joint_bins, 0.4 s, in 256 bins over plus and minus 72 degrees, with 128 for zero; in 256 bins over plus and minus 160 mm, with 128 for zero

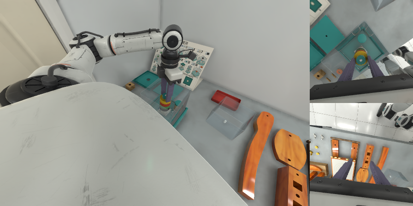R joints 111 64 -100 110 96 -85 29, 469 -298 259, 20 6 -98, -28 96 0, 67. L joints 67 72 -61 117 87 -100 -153, 385 347 181, -1 0 -100, -27 -96 0, 47. Torso joints 384. Base. Head 54 49. Camera 115 63 570, 38 53 -75, 81 -58 0

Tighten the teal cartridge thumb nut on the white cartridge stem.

128 128 128 128 128 128 128 134 127 128 129 127 128 128 158 94 128 128 128 128 128 128
